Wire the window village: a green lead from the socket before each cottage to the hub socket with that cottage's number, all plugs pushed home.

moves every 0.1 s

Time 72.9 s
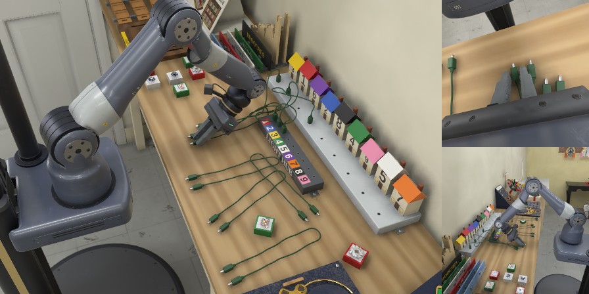C545 R481751508433569472461500592014e474645497

hold
hold
R500494498500500499500
R501481498500500498500
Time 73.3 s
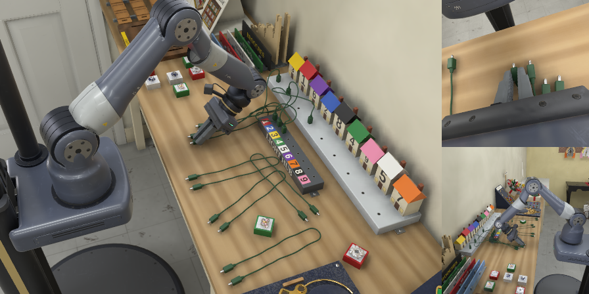C545 R481750508434569472461500592011e474644496

R504468498501500495500
R510460498503500490500
R514460498505500486500
R516465498506500484500
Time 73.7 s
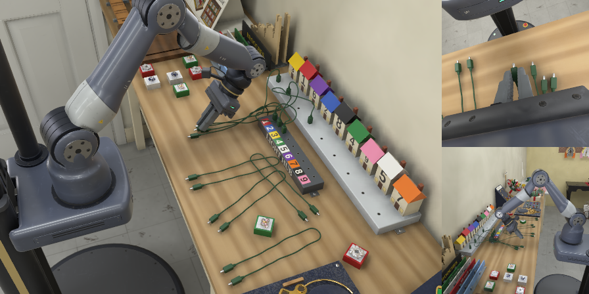C545 R485735508444579476461501592011e465631490

R517471497506500483500
R519473497506501483500
R521476498506501483500
R522480498506500483500
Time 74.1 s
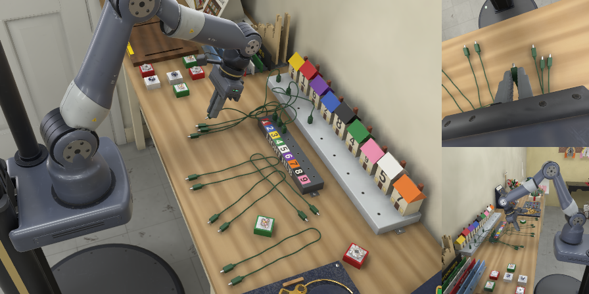C545 R494724507465592484463502593011e454621482

R525484498506500483500
R527488497506500483500
R529492497506501483500
R530495497507501483500
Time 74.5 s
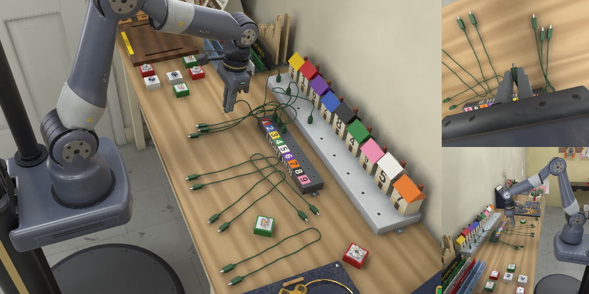C545 R506718506490599493464503593011e447616477

R532497497507500483500
R533498497506500483500
R534499497506501482500
R534500496507501482500
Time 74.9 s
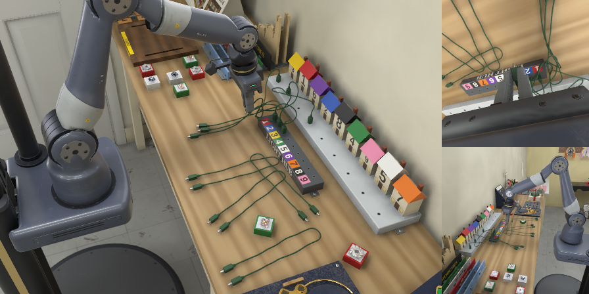C545 R520718505516599503465503594011e446615474

R533500496507500483500
R533500497506500483500
R532501498506501483500
R532503498507501483500
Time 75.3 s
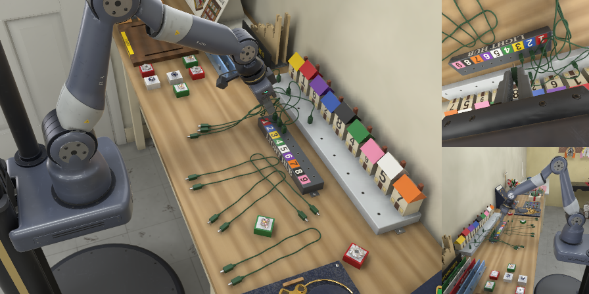C545 R535718504540591512466502594011e447616472

R529506498507500483500
R525510498507500483500
R519512499507500484500
R512514500505500487500
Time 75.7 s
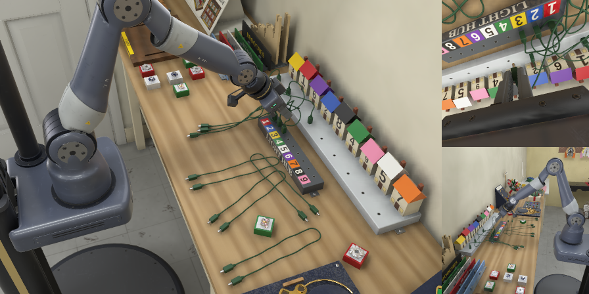C545 R546722504560577521467500594011e453618472

R505511500503500492500
R501505500
hold
hold
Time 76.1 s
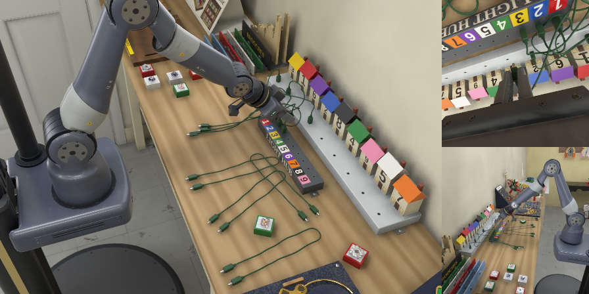C545 R547725504566572523467500594011e455620473

hold
hold
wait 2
R499500500
hold
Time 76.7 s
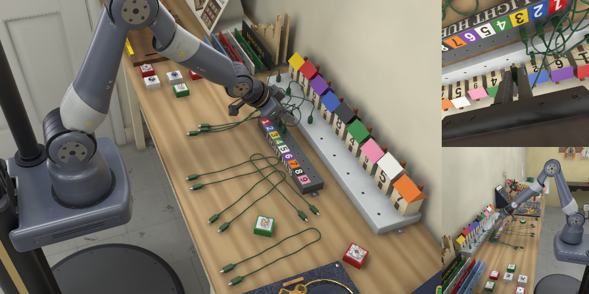C545 R547725504565572523467500594011e455620473

hold
hold
R500512499
R500525499
R500529500
